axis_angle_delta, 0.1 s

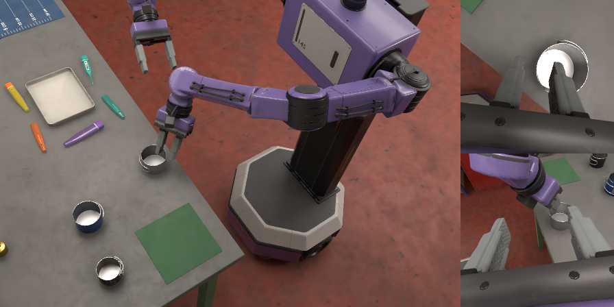R 511 -209 226, 23 88 -43, 97 -20 11, 70. L 588 -42 78, 43 25 -87, 51 -86 0, 32. Camera 959 623 1214, -38 -41 -83, -82 56 9

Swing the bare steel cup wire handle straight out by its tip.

right position: 2.9 -1.0 -2.7; rotation: -0.66 0.26 0.71 12.0
left position: 0.3 -0.4 -1.8; rotation: 0.04 -0.04 1.00 1.5
